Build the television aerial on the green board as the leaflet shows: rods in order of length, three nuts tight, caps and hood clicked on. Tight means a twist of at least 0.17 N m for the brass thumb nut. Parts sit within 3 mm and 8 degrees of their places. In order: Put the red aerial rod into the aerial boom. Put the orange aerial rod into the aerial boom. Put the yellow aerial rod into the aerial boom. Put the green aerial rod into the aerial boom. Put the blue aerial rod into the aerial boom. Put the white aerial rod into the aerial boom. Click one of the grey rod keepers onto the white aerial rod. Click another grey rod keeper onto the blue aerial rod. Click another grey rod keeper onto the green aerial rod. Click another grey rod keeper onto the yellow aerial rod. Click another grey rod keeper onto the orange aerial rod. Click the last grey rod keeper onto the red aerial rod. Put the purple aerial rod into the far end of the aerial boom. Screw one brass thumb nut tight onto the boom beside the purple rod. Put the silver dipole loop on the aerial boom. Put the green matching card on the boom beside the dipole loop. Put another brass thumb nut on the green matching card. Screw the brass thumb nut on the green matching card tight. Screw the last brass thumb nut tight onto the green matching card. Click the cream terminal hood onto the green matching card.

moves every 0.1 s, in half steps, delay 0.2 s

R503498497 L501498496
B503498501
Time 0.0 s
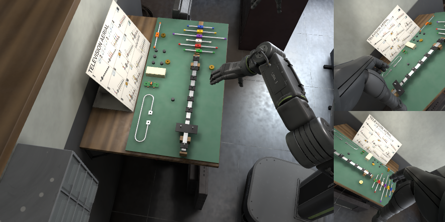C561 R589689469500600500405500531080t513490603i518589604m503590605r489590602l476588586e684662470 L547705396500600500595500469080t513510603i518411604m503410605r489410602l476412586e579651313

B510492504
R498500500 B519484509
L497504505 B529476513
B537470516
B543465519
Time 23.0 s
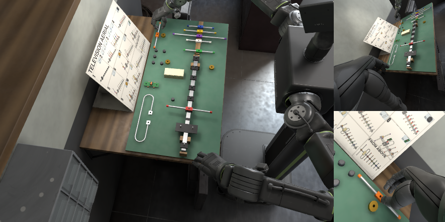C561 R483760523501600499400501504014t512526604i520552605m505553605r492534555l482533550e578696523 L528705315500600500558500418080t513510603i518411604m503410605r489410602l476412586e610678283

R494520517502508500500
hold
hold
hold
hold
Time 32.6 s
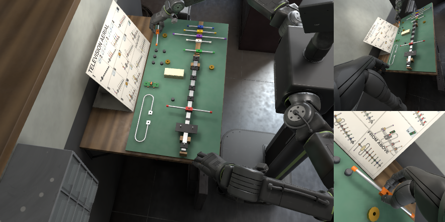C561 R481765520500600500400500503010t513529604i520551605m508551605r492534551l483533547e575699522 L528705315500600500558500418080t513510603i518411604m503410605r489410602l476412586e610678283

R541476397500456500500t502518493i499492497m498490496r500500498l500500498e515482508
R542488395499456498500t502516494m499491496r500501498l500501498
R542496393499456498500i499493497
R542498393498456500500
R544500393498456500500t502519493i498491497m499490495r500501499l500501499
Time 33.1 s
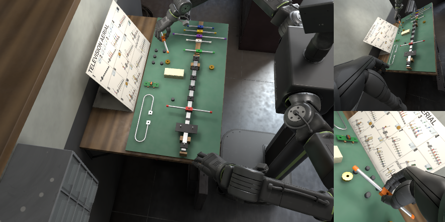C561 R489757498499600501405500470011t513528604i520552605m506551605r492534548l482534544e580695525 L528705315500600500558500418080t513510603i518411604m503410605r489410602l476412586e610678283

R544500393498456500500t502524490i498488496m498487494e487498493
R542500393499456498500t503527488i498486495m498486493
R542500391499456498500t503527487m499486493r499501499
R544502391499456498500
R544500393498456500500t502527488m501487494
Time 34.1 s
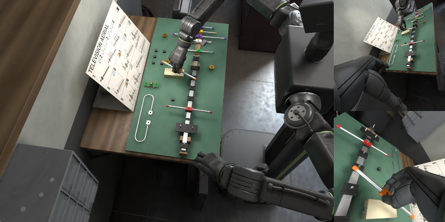C561 R507757449500600500446500416010t513528604i520551605m506551605r491536547l482535542e572694519 L528705315500600500558500418080t513510603i518411604m503410605r489410602l476412586e610678283

R540500401500460500500t501517494i499492498m499491496e452504452
R538500410500464500500e456506452
R533502423498468500500t501518493i499492497e463502456
R527504439498476500500e471506464
R519504453498484500500
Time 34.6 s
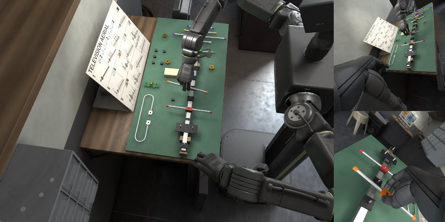C561 R516758426500600501474501403011t513528604i520552605m505551605r491536547l482535542e561695509 L528705314500600500558500418080t513510603i518411604m503410605r489410602l476412586e610678283

R513502472t501520493i499491497m500490496
Rt502523491i499490497m500489495
Rt502523490i499489496m499488494
Ri498490496
Rt502520492i498491497m499489495
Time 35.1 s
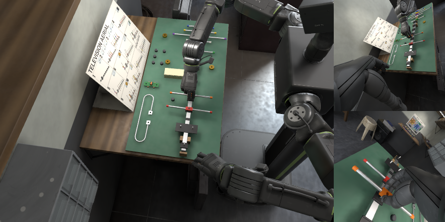C561 R519759418500600500484500401010t512528604i520552605m506551605r491536547l482535542e557696503 L528705314500600500558500418080t513510603i518411604m503410605r489410602l476412586e610678283

hold
hold
hold
R503498505
hold
Rt501519493
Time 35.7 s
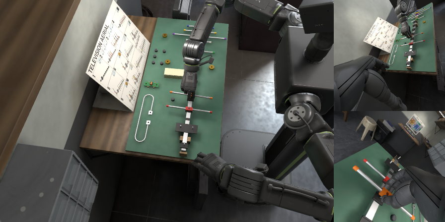C561 R519759418500600500484500401010t513528604i520552605m505551605r491536547l482535542e557696503 L528705314500600500558500418080t513510603i518411604m503410605r489410602l476412586e610678283

Rm499490496
R502500500i499491497
hold
R502502500500498500500t501518493i499492497
R502506500500494500500
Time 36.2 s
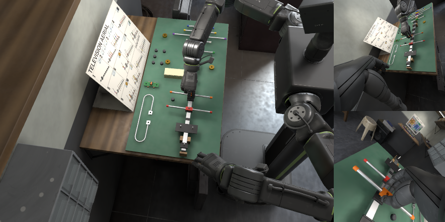C561 R519759418500600500484500401011t512528604i520552605m504551606r491536547l482535542e557696503 L528705314500600500558500418080t513510603i518411604m503410605r489410602l476412586e610678283

R502508500
R502510500500496500500
R501510502t502520492i499491497m500489495
R501508502
R503508503
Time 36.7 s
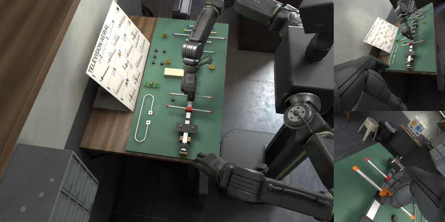C561 R519760418500600500487500401011t512528604i520552605m504551606r491536547l482535542e557698503 L528705314500600500558500418080t513510603i518411604m503410605r489410602l476412586e610678283

R504510501
R504512501
R502512500
R502512500t502517494i498493498m500491496
R502508500t501507498i499497499m500496498
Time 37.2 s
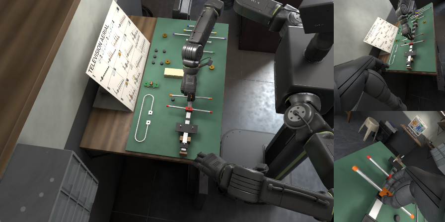C561 R519763418500600500487500401010t512528604i521551605m505551606r491536547l482535542e556699503 L528705314500600500558500418080t513510603i518411604m503410605r489410602l476412586e610678283

Rt500499500i500501500m500501500
hold
Rt500499500i501502500m500503501
Rt500499500i500502500m500504501
Rt500498500i500503500m500505501
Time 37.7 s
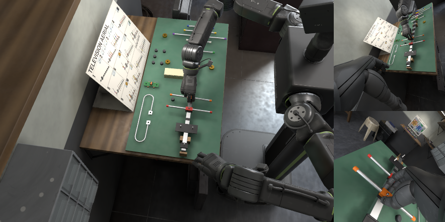C561 R519764418500600500487500401014t512525605i521553605m505551605r491536547l482535542e556700503 L528705314500600500558500418080t513510603i518411604m503410605r489410602l476412586e610678283

Ri500501500m500506501
hold
Rm500501500r500500503l500500502
Ri499501500r500499503l500499503
Rr500498506l501498505
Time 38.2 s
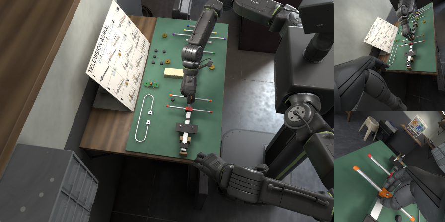C561 R519764418500600500487500401020t512523605i521555605m505557606r491536547l482535543e556700502 L528705314500600500558500418080t513510603i518411604m503410605r489410602l476412586e610678283

Rt500499500m501499500r500500504l500499503
Rr500500502
Rr500500502l500500501
Rr500500502l501500501
R503498503t500501500i500499501m500499500r500499503l501500503
R505484515i500499501r500500502l500500501
R508466535i500499500l500500501
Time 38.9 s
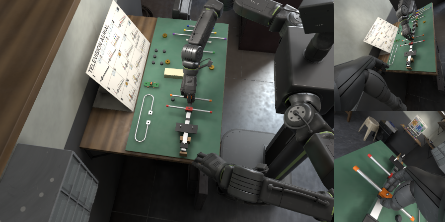C561 R519764418500600500487500401021t512523605i520556605m506556606r491534554l482533548e556700503 L528705314500600500558500418080t513510603i518411604m503410605r489410602l476412586e610678283

R512464569l500500501e541480551
R517474601i500499499m500499499
R521488620
R523494629
R522498631e583510567
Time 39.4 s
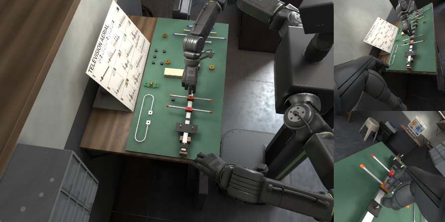C561 R520759429500600500487500401019t512524605i520555605m505555606r491534556l482533550e563698511 L528705314500600500558500418080t513510603i518411604m503410605r489410602l476412586e610678283

R522498631502502500500
R522500631
R524500631
R524500631500500498500
R522500631e572506527
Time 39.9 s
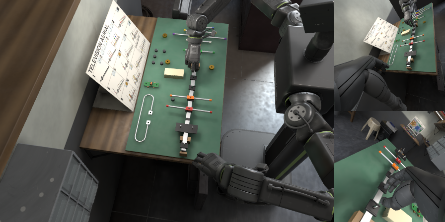C561 R525758458499600500486499401018t512524605i520554605m506555605r491534556l482533550e583701527 L528705314500600500558500418080t513510603i518411604m503410605r489410602l476412586e610678283

R522502631e563502521
R522502631e557502518
R522500631e550504514
R522500631e541504510
R521502626502502499500e531502507
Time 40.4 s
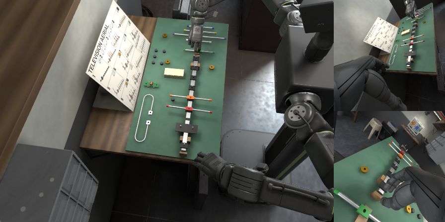C561 R529758487499600499486499401018t512524605i520554605m506555605r491534556l482533550e599702534 L528705315500600500558500418080t513510603i518411604m503410605r489410602l476412586e610678283

R520506622
R519508609
R517512594
R513518573
R510524554
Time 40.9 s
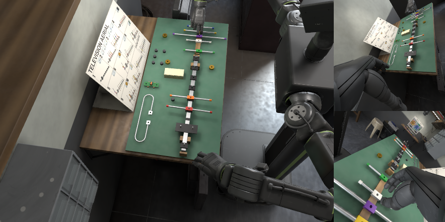C561 R534759516500600499485499401018t512524605i520554605m506555605r491534556l482533550e607703535 L528705315500600500558500418080t513510603i518411604m503410605r489410602l476412586e610678283

R507520530
hold
hold
hold
R502498500
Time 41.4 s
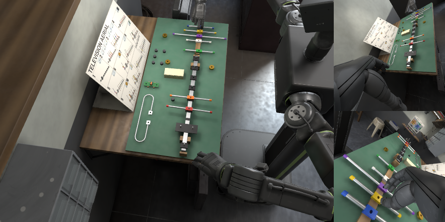C561 R535763527500600500485500401018t512524605i520554605m506555605r491534556l482533550e606705535 L528705315500600500558500418080t513510603i518411604m503410605r489410602l476412586e610678283

hold
R502504500
R502518500
R502530500
R502534499
R502534499
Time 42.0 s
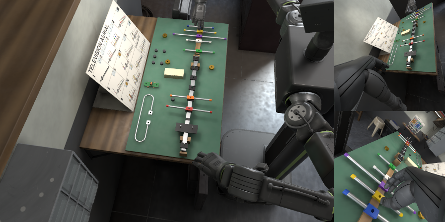C561 R536765527500600500485500401018t512524605i520554605m506555605r491534556l482533550e606705535 L528705315500600500558500418080t513510603i518411604m503410605r489410602l476412586e610678283

R500526498
R502518500
R502508500
Rt500496500i500505500m500505500
Rt500494500i500506500m500506500
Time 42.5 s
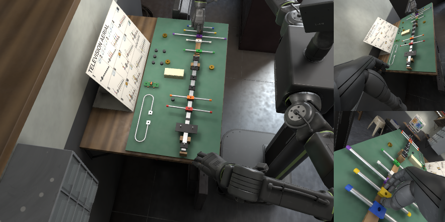C561 R535772527500600500485500401018t512524605i520554605m506555605r491534556l482533550e605707535 L528705315500600500558500418080t513510603i518411604m503410605r489410602l476412586e610678283

Rm500506500
hold
hold
hold
R502496499m500500501
